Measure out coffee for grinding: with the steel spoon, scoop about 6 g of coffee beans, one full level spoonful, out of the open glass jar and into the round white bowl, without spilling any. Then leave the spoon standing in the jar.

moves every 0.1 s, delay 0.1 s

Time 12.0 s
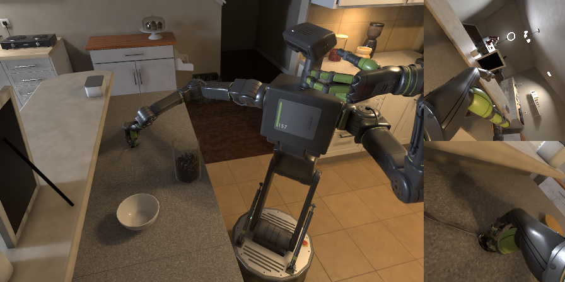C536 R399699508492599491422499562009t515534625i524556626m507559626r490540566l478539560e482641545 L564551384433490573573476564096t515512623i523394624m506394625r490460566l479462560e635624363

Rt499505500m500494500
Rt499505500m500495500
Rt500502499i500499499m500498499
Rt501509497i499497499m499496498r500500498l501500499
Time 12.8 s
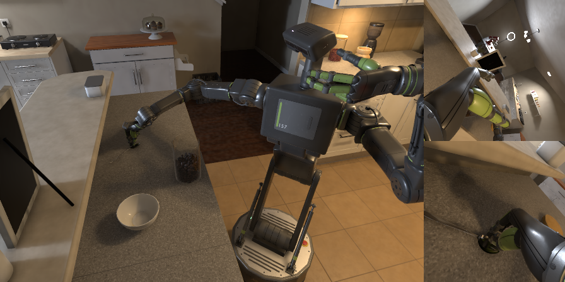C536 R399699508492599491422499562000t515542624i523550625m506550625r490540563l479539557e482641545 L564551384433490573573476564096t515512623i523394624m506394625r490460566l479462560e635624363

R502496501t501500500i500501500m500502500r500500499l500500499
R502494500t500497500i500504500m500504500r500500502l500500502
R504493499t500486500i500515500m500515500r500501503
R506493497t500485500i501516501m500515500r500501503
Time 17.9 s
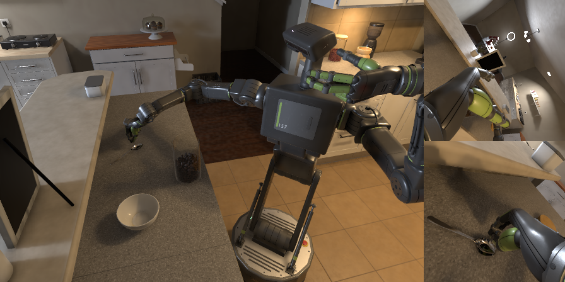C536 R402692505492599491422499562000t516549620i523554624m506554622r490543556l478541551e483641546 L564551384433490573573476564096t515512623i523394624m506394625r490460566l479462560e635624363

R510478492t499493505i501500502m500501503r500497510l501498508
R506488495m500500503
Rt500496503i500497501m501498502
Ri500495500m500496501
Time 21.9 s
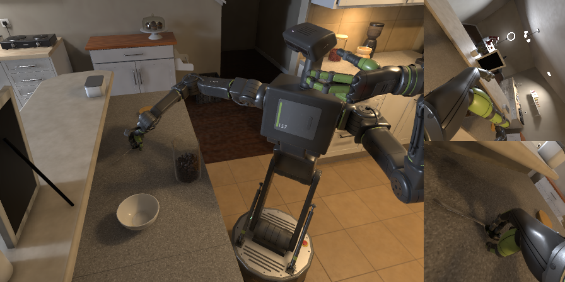C536 R407700501500600500423500563027t515526625i524568625m506568625r490540566l479539559e477631541 L564551384433490573573476564096t515512623i523394624m506394625r490460566l479462560e635624363

hold
R501499501
R500500501t500506500i500497501m500495500
R500500502
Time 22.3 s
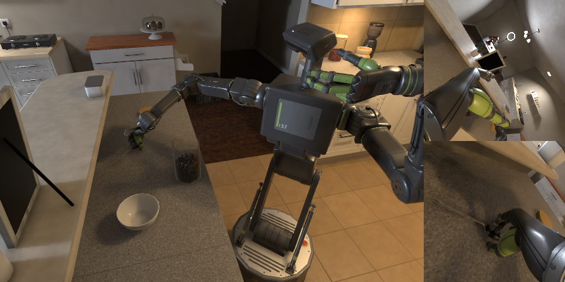C536 R407700501500600500423500564027t515526625i524568625m506568625r490540566l479539559e477631541 L564551384433490573573476564096t515512623i523394624m506394625r490460566l479462560e635624363

R500499502t500506500i500496500m500495500
R499500502t500505500i500495500m500495500
R499500503t500503500i500495500m500495500
R499499503t500500499i500496500m500495500
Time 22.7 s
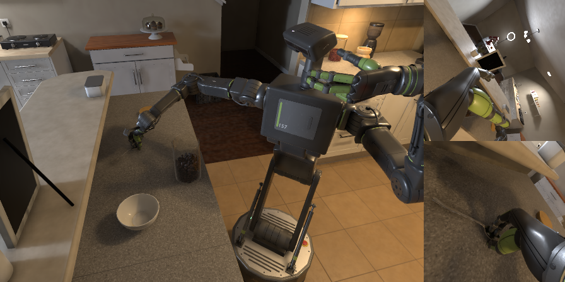C536 R406700502500600500423500564013t515533625i523561625m506561625r490540566l479539559e477631540 L564551384433490573573476564096t515512623i523394624m506394625r490460566l479462560e635624363

R499499502i500501500m500495500
R499499502t500506498i500498499m500499499
R500498502t501510498i500497499m500499499r500500499l500500499
R500497502r500500497l500500498
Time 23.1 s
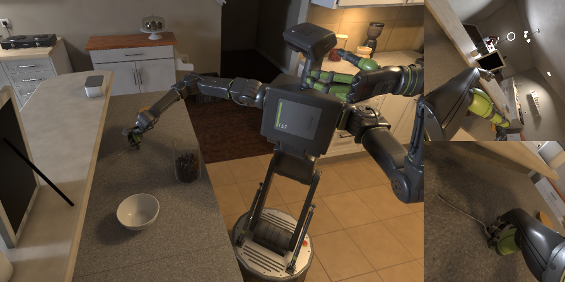C536 R405700503500600500423500564010t515534624i523559625m506558625r490540566l479539559e477631540 L564551384433490573573476564096t515512623i523394624m506394625r490460566l479462560e635624363

Rt501508498m500498499l500500497
R501498501i499497499m500497499r500500497
Rt500507498i499496499r500501498l500501498
Rt500508498i499495499m499496499r500501498l500501498
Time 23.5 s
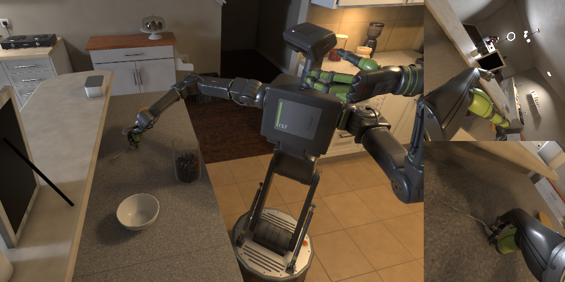C536 R404699503500600500423500564005t516538623i523558625m507557624r490540562l479540556e477631541 L564551384433490573573476564096t515512623i523394624m506394625r490460566l479462560e635624363

Rt500509497i499495498m499496498r500501498
Rt501510497i499494498m499494498r500501498l501500498
R502499501t501512496i499493498m500494497r500501498
Rt501513496m500493497
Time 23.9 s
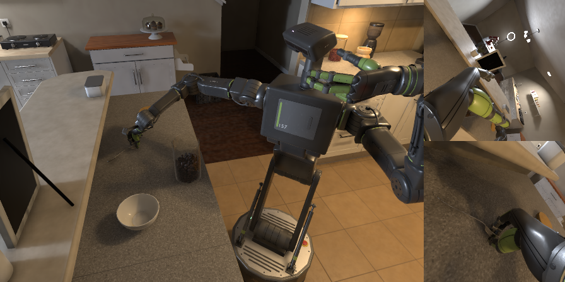C536 R404699503500600500423500564003t515539623i523557625m506557624r490541560l479540554e477631541 L564551384433490573573476564096t515512623i523394624m506394625r490460566l479462560e635624363

R502499501t501514495i499492497r500501498l500501499
R502498501t501515495i499491497m499492497l500501499
R502497501t501516494m499491496l500501499
R502496500t501517493i498490496r499500499l500500499
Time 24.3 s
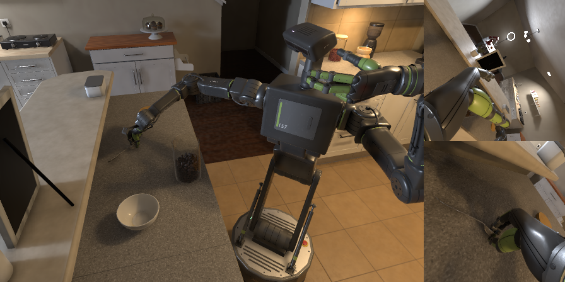C536 R404699503500600500423500564002t515540623i523557625m506556625r490542558l479541553e477631541 L564551384433490573573476564096t515512623i523394624m506394625r490460566l479462560e635624363

R502495500
R502493500
R502491501i499490496m500491495r500501499l500501499
R501486500
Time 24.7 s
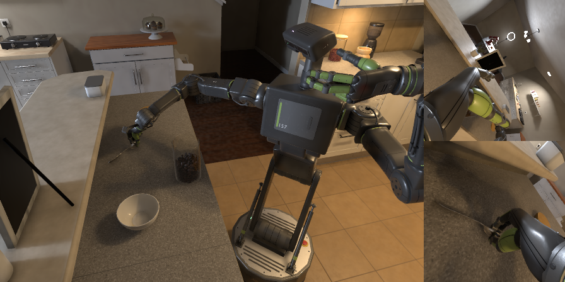C536 R405697503500600500423500563000t515541623i523556625m506556624r490542557l478541552e478632541 L564551384433490573573476564096t515512623i523394624m506394625r490460566l479462560e635624363

R502482499
R507476494
R511474490
R511477489
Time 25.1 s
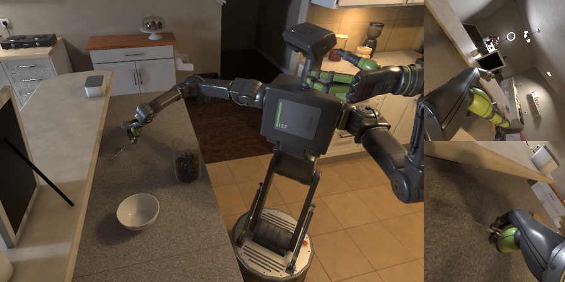C536 R406689501500600499423500564000t515541623i524555625m506556624r490543556l478542551e479634542 L564551384433490573573476564096t515512623i523394624m506394625r490460566l479462560e635624363

R510484491
R506491495
R503496499
hold
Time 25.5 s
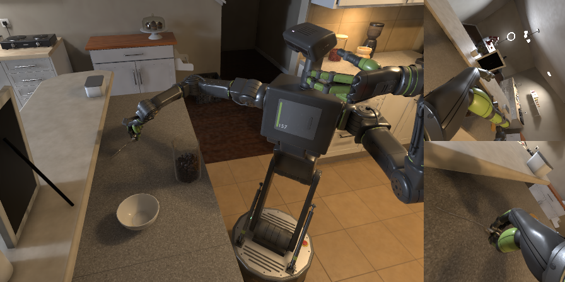C536 R409684498500600500423500564000t515541623i524555625m506556624r490543556l478542551e478633542 L564551384433490573573476564096t515512623i523394624m506394625r490460566l479462560e635624363

hold
R502496495498497502500t503518492i497489496m499489495r500500499 L500502502501500499500t500495501i500507501m500506500
R503494488495495503500t503520491i497488495 L497505504502501498500t500488501i500515501m500512500
R504492481492492505500t503521491m499488494 L494508506504501498500t500487501i501514501m500512500
R504491477490490506500 L491510508505501497500t500487500i501511500m500512500
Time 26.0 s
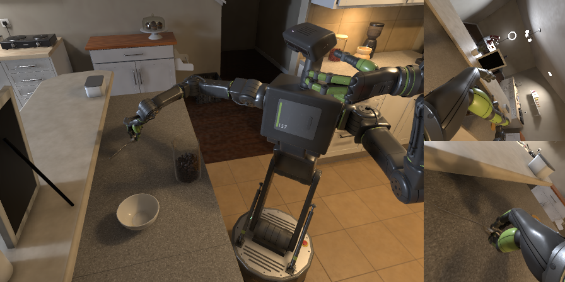C536 R409683496498600496420500561000t515541623i523555625m506555624r490543556l478542551e479635543 L563552384433490574573474563091t515507624i523403626m506400625r490460566l479462560e635624363

R504490474489489507500 L489512508505501496500t500488500i500511500m500512500
R504489472488489508500 L489513509505501496500t500487500i500511500m500512500
R504489471487488508500 L489513509505502496500t500487500i500511500m500512500
R504489471487488508500 L489513509505502495500t500489500i500506500m500512500
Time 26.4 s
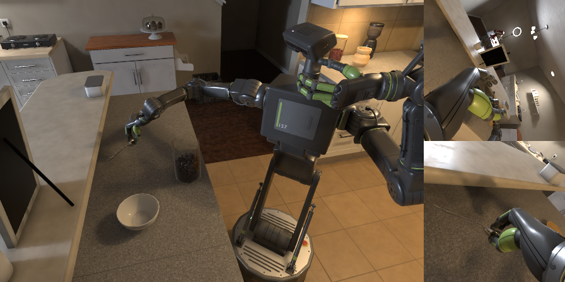C536 R410679484490597480412500547000t515541623i523555625m507555624r490543556l478542551e482640545 L558557388433488574572466560059t515490624i524418626m506416625r490460566l479462560e633627363

R504490472488488508500 L489513509506501495500t500492500i500506500m501505500
R504490471488488508500 L488514509506501496500t500498500i500504500m501505500
R504490471487488508500 L489513509505501496500t500502500i500501500m500501500
R504490472487488508500 L489512509505502496500t500495499i500504499m500505499r500500499l500499499
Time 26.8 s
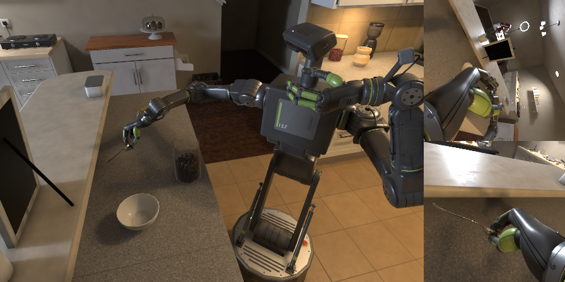C536 R411675468484589458404496529000t515541623i523555625m507555624r490543556l478542551e484647546 L552564392434486574571455554039t515480624i524427626m507426625r490460566l479462560e630630364

R504490472487488508500 L489513509506502496500t500498500i500501500m500501500r500501500l500499500
R504490471487488508500 L488513510506501496500t500494499i500504499m500503499r500500499l500500499
R503490471487488508500 L489513509505501495500t500501500i500499500m500499500r500500501l500500501
R503490471487488508500e498502496 L489513509505501495500
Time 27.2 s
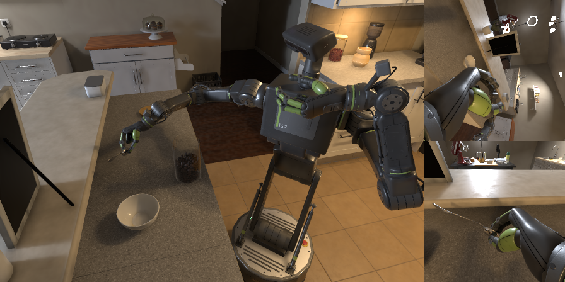C536 R411671457483579442402490514000t515541623i523555625m507555624r490543556l478542551e485649546 L547569396435484574569447549034t515477624i524429625m506429625r490460566l479461559e628632364

R503490471488488508500 L489513509505501496500
R503490471488488508500 L489513509505502496500
R503490471487489508500 L489513509506502496500l500500499
R503491470487489508500 L489512509506501496500
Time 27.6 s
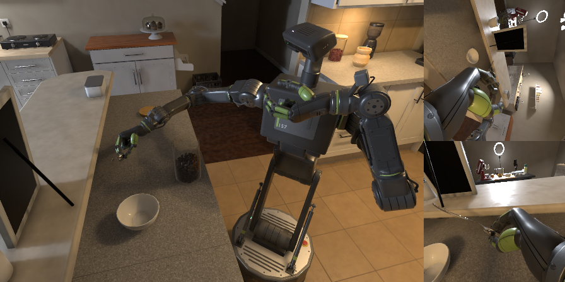C536 R412667443487566426402479499000t515541623i523555625m507555624r490543556l478542551e484650544 L541575399435483574566439544036t515478624i524428625m506428625r490460566l479461560e625634365

R503491470487488508500 L489513509505501496500
R503490470487488508500 L489513509505501495500
R503490470487488508500 L488513509506502495500
R503490469488488508500 L489513509506502496500
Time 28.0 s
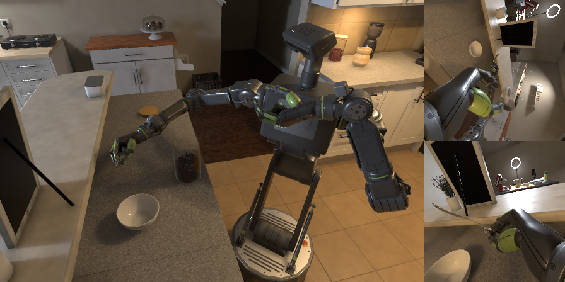C536 R413663430494549413406467488000t515541623i523555625m507555624r490543556l478542551e481652538 L536581403435481574562431537036t515478624i524428625m506428625r490460566l478461559e622636366

R502490470488488508500 L489513509505501496500e489509504
R503489472488488508500 L488514509505501496500
R505489475488488508500 L487516508506502495500
R507490477489487509500 L485517507507502494500
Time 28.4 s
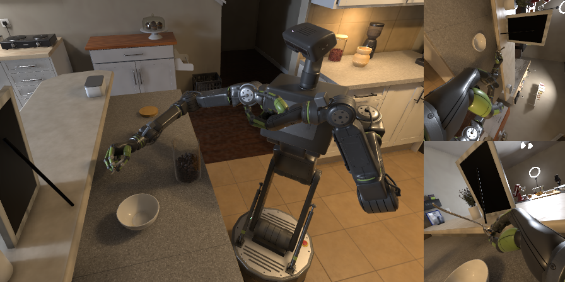C536 R414659417506533406414454479000t515541623i523555625m507555624r490543556l478542551e475649528 L530587407436479574558424530036t515478624i524428625m506428625r490460566l478461559e618640367

R510491480490487509500e492501471 L484518506507501494500
R512490483490487509500e493499472 L483521505508502494500
R515490486490486509500e494498473 L481523504508502493500
R517490490491486509500e494497474 L480525503508502492500e491507505
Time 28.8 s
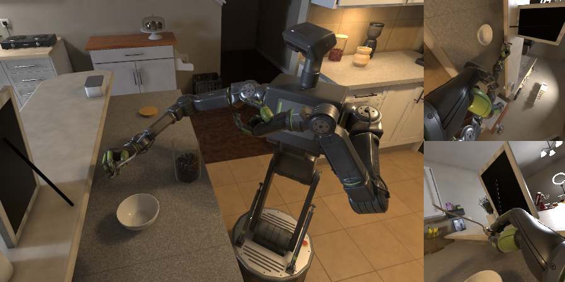C536 R417655408521520404426439471000t515541623i523555625m507555624r490543556l478542551e471648517 L522595409436477573552417519036t515478624i524428625m506428625r490460566l478461559e613644370

R519490494492486509500e495496477 L478526502509502492500e495503503
R521489497493485510500e496495479 L477528501510502492500e496501502
R523490500494485510500e497496482 L476530500510503491500e493501503
R524489503494485510500e498495485 L475531499510503491500e487504507
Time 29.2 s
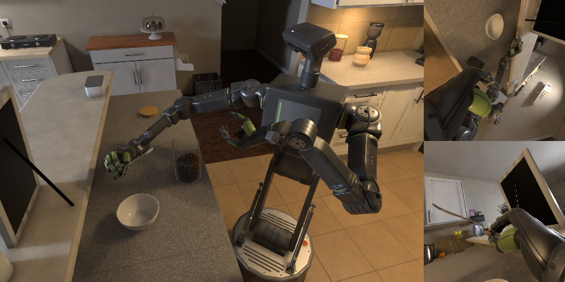C536 R425651405539513409442426465000t515541623i523555625m507555624r490543556l478542551e469646508 L512607410435475572542409506036t515478624i524428625m506428625r490460566l478461559e611646371

R526489506494485510500e498494487 L474532498510502491500
R526490507494486510500e498493488 L473533498511502490500
R527490507494485511500e499493487 L473533498511503490500
R528489507494485511500e498492486 L473533498511503490500
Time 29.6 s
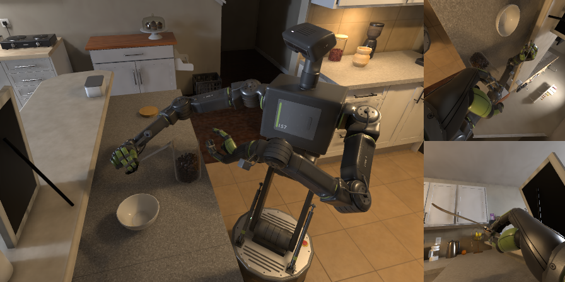C536 R436648407556512418462416462000t515541623i523555625m507555624r490543556l478542551e468644503 L500621409435473571528405489036t515478624i524428625m506428625r490460566l478461559e604649375

R528489507495485510500e498491487 L473533499510502490500
R526489507495486510500e498491487 L473530501510502491500e476493513
R522491506496488509500e499494488 L474523505508502492500e477485510
R516493504497492506500e499496490 L475512509506501495500e477480510
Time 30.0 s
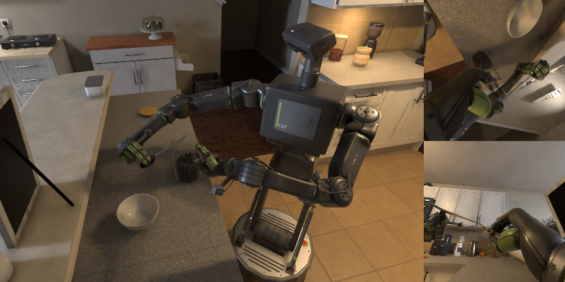C536 R447644410570516430484409463000t515541623i523555625m507555624r490543556l478542551e467639499 L487636409434471569513405473036t515478624i524428625m506428625r490460566l478461559e594650381

R509495503498496503500 L481502512e482482508
R505497502499498501500 L489497511500500499500e488485505
L496496507e493490503
hold
